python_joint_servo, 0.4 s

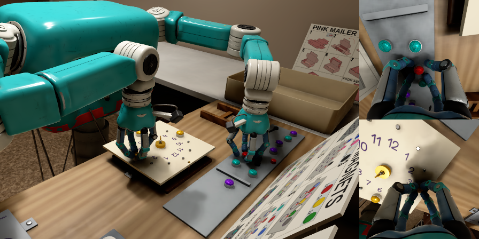R joints 81 48 -65 125 -90 94 24, 355 -131 55, 0 0 -100, -36 -93 0, 11, tips 0 -12 122, 12 0 122, 0 13 122, -13 0 122. L joints 88 33 -74 78 -92 87 -84, 529 93 19, 0 1 -100, -83 -55 -1, 31, tips 0 22 123, 22 0 123, 0 -22 123, -22 0 123. Torso joints 310. Base. Camera 735 -515 419, -51 73 -46, 80 60 6
right.servo_j([1.417, 0.846, -1.127, 2.183, -1.574, 1.645, 0.411])
right.gripper.move(0.011)
right.move_thumb(0.000, -0.012, 0.122)
right.move_index(0.012, 0.000, 0.122)
right.move_middle(0.000, 0.013, 0.122)
right.move_ring(-0.013, 0.000, 0.122)
left.servo_j([1.536, 0.573, -1.294, 1.356, -1.607, 1.522, -1.469])
left.gripper.move(0.031)
left.move_thumb(0.000, 0.022, 0.123)
left.move_index(0.022, 0.000, 0.123)
left.move_middle(0.000, -0.022, 0.123)
left.move_ring(-0.022, 0.000, 0.123)
torso.move(0.310)
base.move(0.000, 0.000, 0.000)

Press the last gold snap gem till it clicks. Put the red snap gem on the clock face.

right.servo_j([1.415, 0.848, -1.128, 2.180, -1.571, 1.643, 0.405])
right.gripper.move(0.000)
right.move_thumb(0.000, -0.009, 0.121)
right.move_index(0.010, 0.000, 0.121)
right.move_middle(0.000, 0.009, 0.121)
right.move_ring(-0.010, 0.000, 0.121)
left.servo_j([1.535, 0.570, -1.295, 1.350, -1.608, 1.519, -1.473])
left.gripper.move(0.026)
left.move_thumb(0.000, 0.018, 0.123)
left.move_index(0.018, 0.000, 0.123)
left.move_middle(0.000, -0.018, 0.123)
left.move_ring(-0.018, 0.000, 0.123)
